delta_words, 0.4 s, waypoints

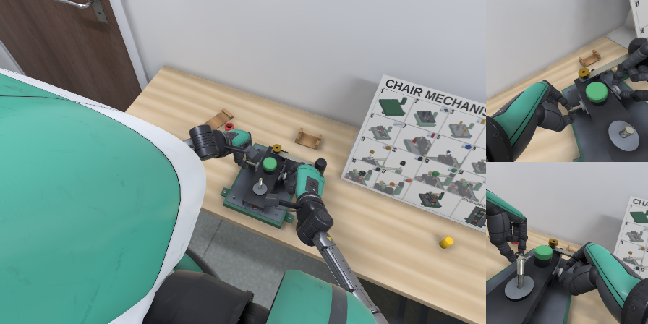R 116 794 459, -28 83 49, 38 -37 85, 6, tips 15 32 124, 15 62 126, 7 44 74, -10 40 66, -21 39 60. L 2 792 511, 20 98 -9, -38 -1 -92, 3, tips 15 -35 124, 16 -59 126, 7 -45 63, -10 -43 56, -22 -42 51. Base. Camera 1664, -1 84 54, 100 1 0

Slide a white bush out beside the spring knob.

R right 0 open 12t500492500i500508499m500500500r500500500l501500500 L left 20 down 1 away 9 tipnear 3 tipright 7 close 3t501482494i503519493m500500500r500500500l501501501 B500500500
